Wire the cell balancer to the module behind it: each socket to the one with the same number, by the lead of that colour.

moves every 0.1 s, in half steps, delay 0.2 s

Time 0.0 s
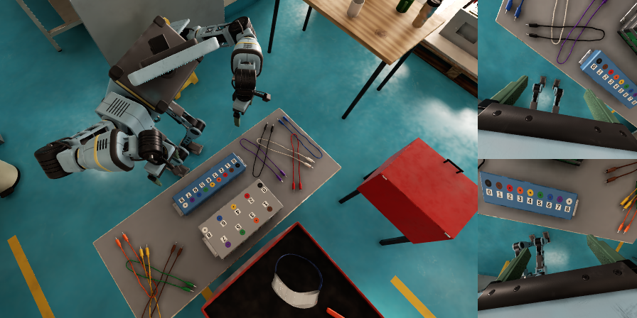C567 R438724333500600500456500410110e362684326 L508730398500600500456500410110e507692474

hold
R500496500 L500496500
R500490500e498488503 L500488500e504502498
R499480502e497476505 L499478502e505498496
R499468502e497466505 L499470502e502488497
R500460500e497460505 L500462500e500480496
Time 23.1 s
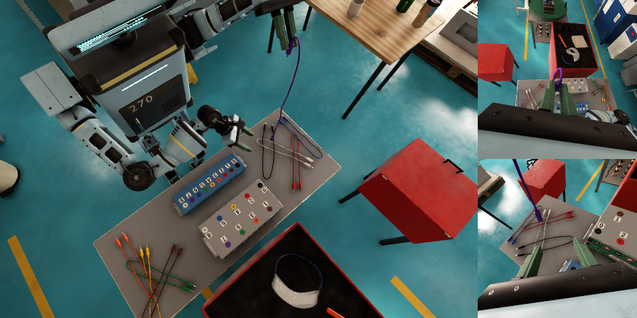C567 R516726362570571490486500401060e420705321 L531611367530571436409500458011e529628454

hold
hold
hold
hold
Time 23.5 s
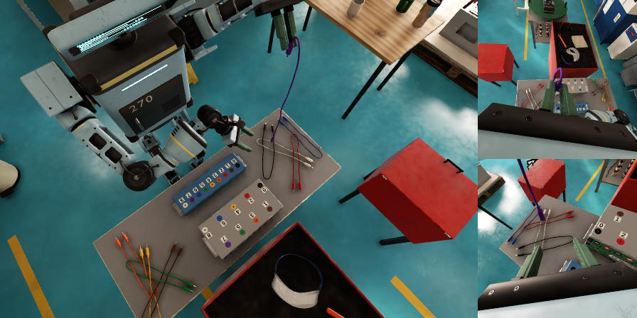C567 R516726362570571490486500401060e420705321 L531611367530571436409500458011e529628454

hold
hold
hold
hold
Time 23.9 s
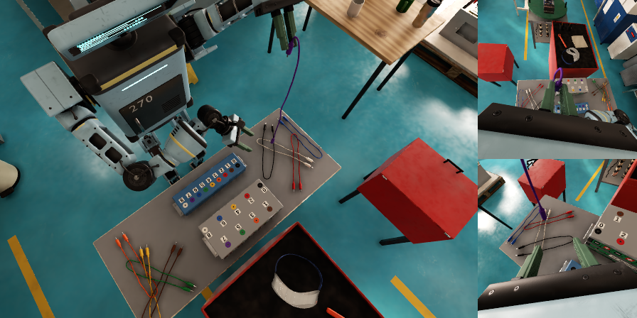C567 R516726362570571490486500401060e420705321 L531611367530571436409500458011e529628454

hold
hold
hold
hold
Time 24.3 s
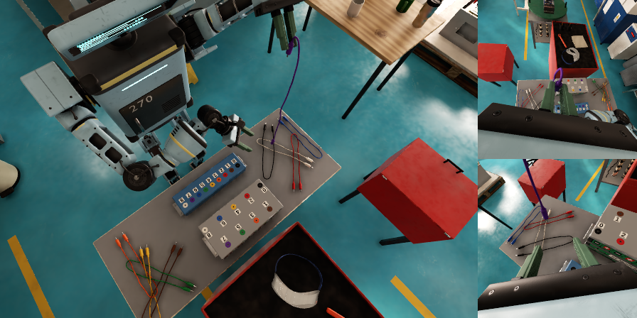C567 R516726362570571490486500401060e420705321 L531611367530571436409500458011e529628454

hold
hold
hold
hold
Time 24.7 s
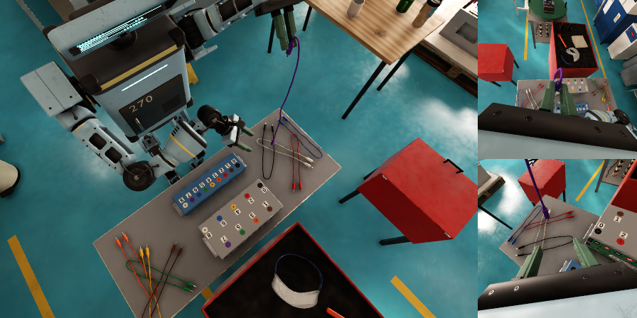C567 R516726362570571490486500401060e420705321 L531611367530571436409500458011e529628454

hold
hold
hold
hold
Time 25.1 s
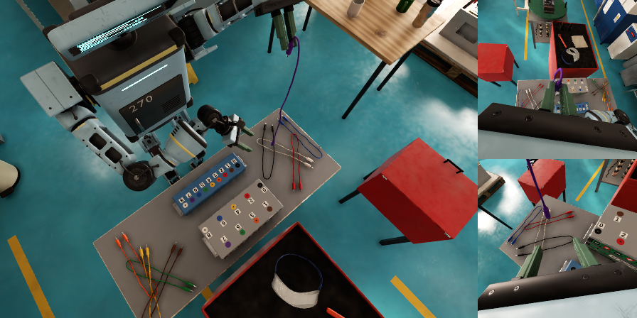C567 R516726362570571490486500401060e420705321 L531611367530571436409500458011e529628454

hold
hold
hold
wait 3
R518502500500500500495
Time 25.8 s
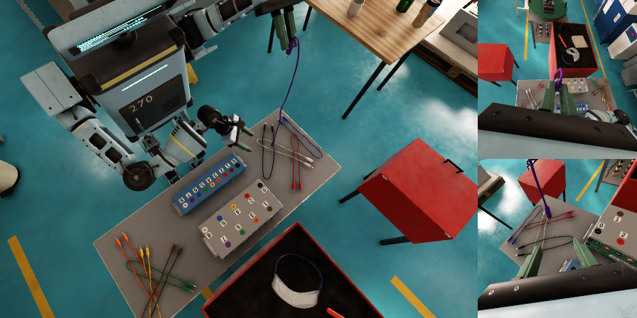C567 R516726362570571490486500401060e420705321 L531611367530571436409500458011e529628454

R541502500500500500487
R560502500
R568502502
R565502499
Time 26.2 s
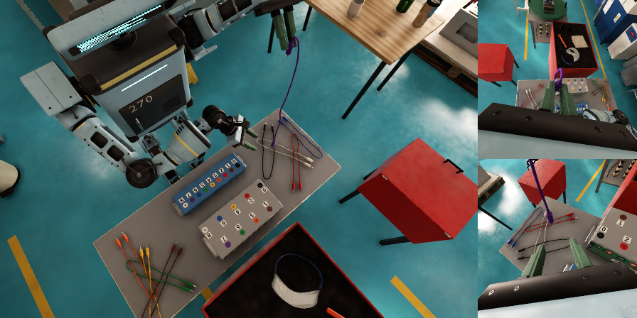C567 R522727362570571490486500401047e422704323 L531611367530571436409500458011e529628454

R552500496500500500500
R541500495
R532498495
R520498498
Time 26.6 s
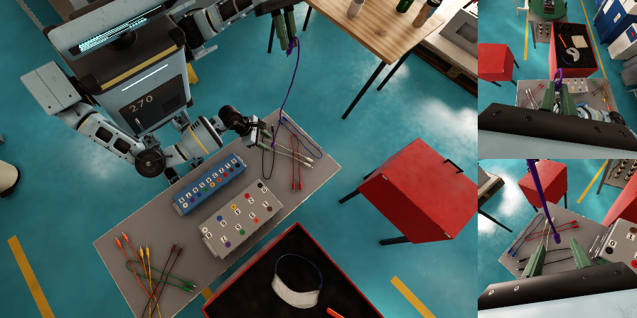C567 R535727362570571490486500401047e430701331 L531611367530571436409500458011e529628454

hold
hold
R498500499500500500460
R500502500500500500460
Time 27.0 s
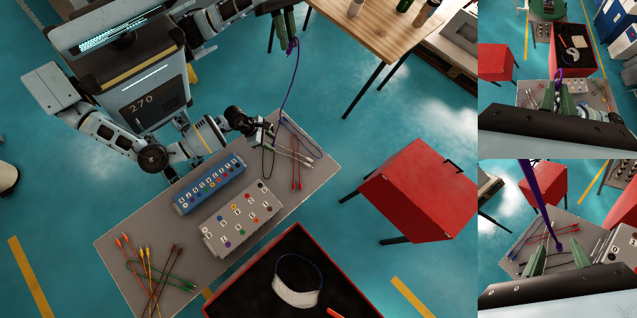C567 R539727362570571490486500401047e432699334 L531611367530571436409500458011e529628454

R500500500500500500460
hold
R500500500
hold
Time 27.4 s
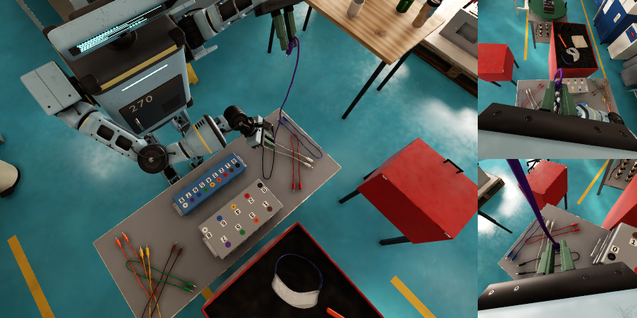C567 R539727361570571490486500401012e432699334 L531611367530571436409500458011e529628454

R498500496 L500502497
R491500480500504500500 L498514493503502503500
R480500458500508500500e481498469 L494528485506502502500
R471502432500510500500 L491542477507502504500
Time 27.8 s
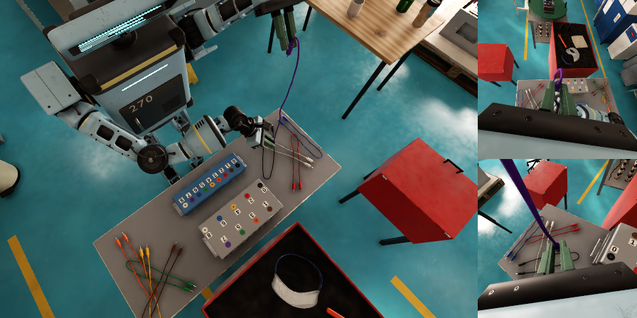C567 R538727361570571490485500401011e432699334 L531611367530571436409500458011e529628454

R462500414500512500500 L489552473509502505500
R457504408502512501500 L489562470511502506500e507512488
R460500407500512500500 L488566467512502505500
R460500407500514500500 L485566467512502505500
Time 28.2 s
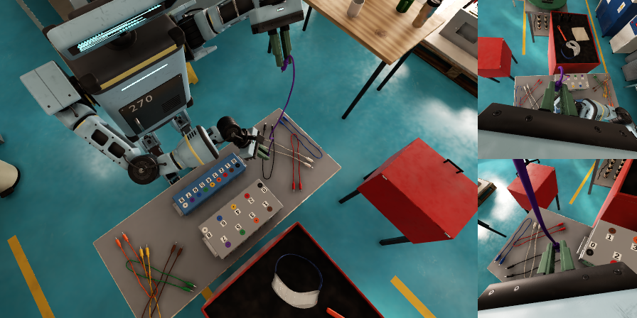C567 R532727348569571485479500402011e426700325 L529619363527575439409500459011e531630452

R457500408500514500500 L485568467512502505500
R458500406500514500500e452498455 L487570466512502505500
R458502406500514500500e453494459 L487572466513502506500
R457502408500514500500 L487570466512502507500
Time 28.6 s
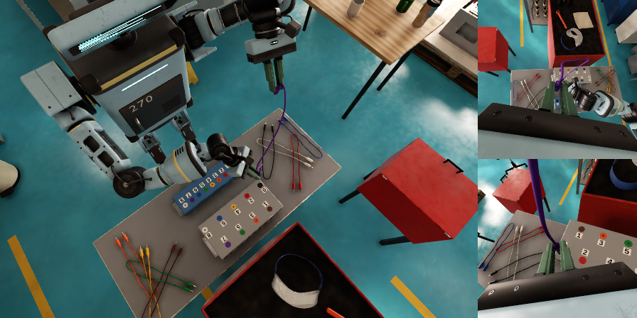C567 R522727325567571477468500405011e415702314 L526636355523582447408500461011e532633447

R459500409500514500500 L487568466511502506500
R459500409500514500500 L487570466512504505500
R457500408500514500500 L487570466512504505500
R457502408500512500500 L487570466512502505500
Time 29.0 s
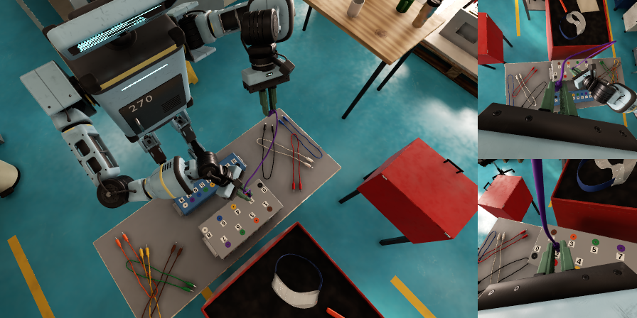C567 R512728304564571470458500409011e405702306 L523652347518587454407500462011e534636440

R458502406500512500500e458490476 L485570467512502505500e496512463
R458500406500514500500e461488478 L485568467512502505500
R459502409500514500500e464492481 L487568466512502505500
R464520424500512500500 L488568467512502505500
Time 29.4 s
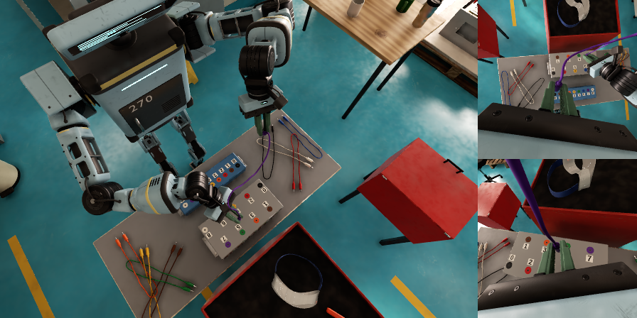C567 R503728284561571464449500414011e395701300 L520667340514592462407500464011e534640432

R471536437500510500500 L487564469512502505500
R484550463 L487558471510502503500
R494560485 L490554474510502503500
R500556500 L492540481507502504500
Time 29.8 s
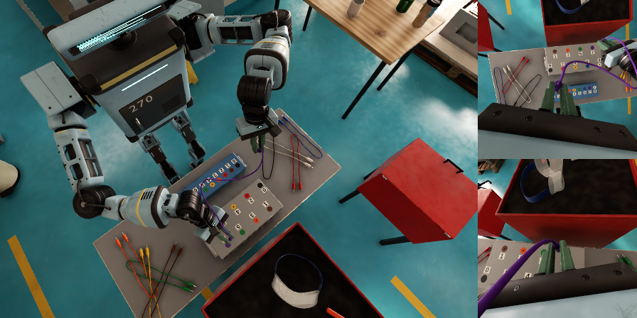C567 R496732270558571460443500418011e389702298 L518680333511595470406500465011e532645423

R502544501 L495528488
R500526500 L498516493502500501500
R500512503
L498500499
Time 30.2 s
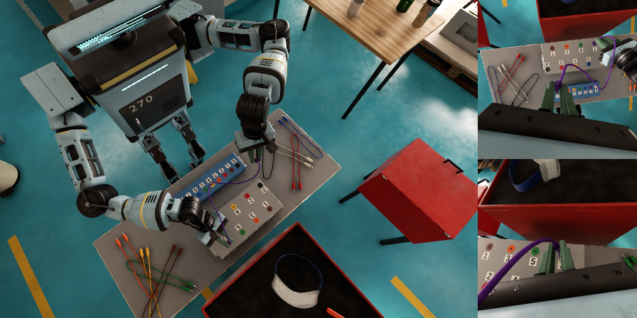C567 R495743268558571460442500418011e388707300 L516689329509596475406500467011e531649417

hold
hold
hold
R493508496497502497500 L492492501497498497500
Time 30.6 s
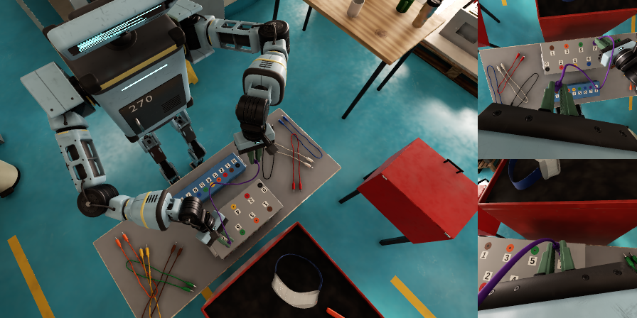C567 R495745268558571460442500418011e388708300 L515690328508597476406500466011e531649416

R488516495495502493500 L482482500491496495500
R490518497 L470470499482496493500
R497516500 L460462498476494491500
R500520500 L453456500472492490500
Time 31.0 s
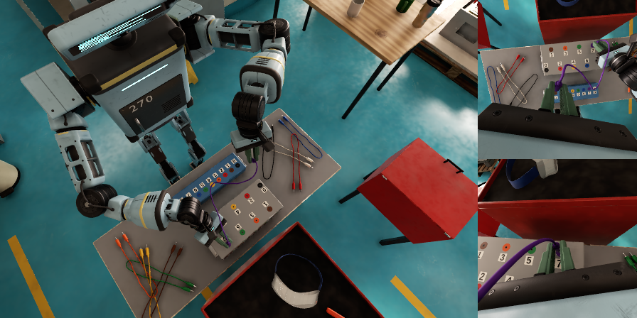C567 R494747267559568458442500419011e386709300 L513688328511595471406500465011e531648416

R502524501 L449452499472492490500
R500528500e500504503 L447450498472492487500e488464508
R500536500 L447450498472492487500e483462502
R500530500 L450450498472492487500e481464498
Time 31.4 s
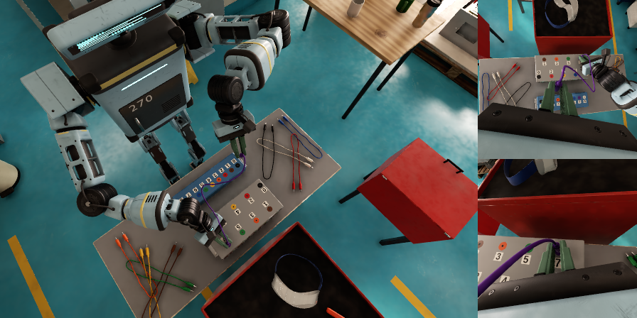C567 R494751267560568457442500419011e385711301 L502677328521586453409500459011e530643420

L451450496472492487500
R500520500 L456454497475492487500
R500512500 L460456498478494489500
L470466499484494492500
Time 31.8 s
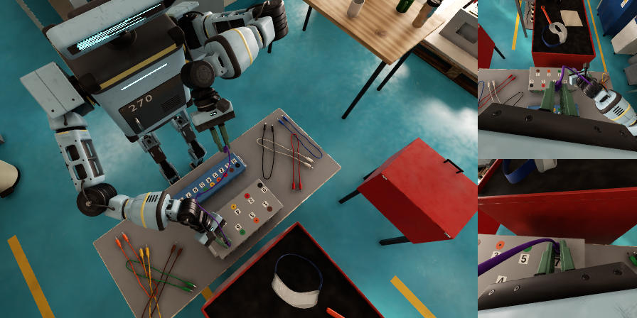C567 R494752267560567457442500419011e385711301 L491667328532572438411500454011e526635419

L480476499488496493500
L490488500
L497496500498500499500
hold
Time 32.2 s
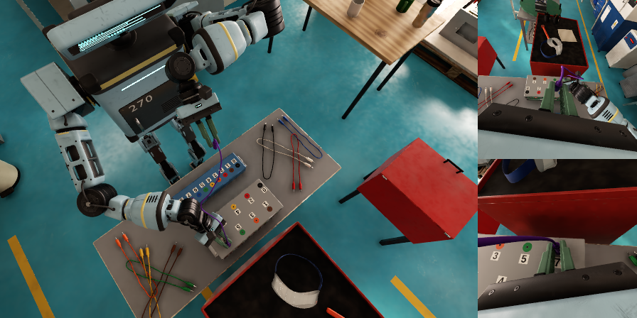C567 R494752267560567457442500419011e385711301 L485661329539562432413500451011e522630417

hold
hold
hold
L503500497
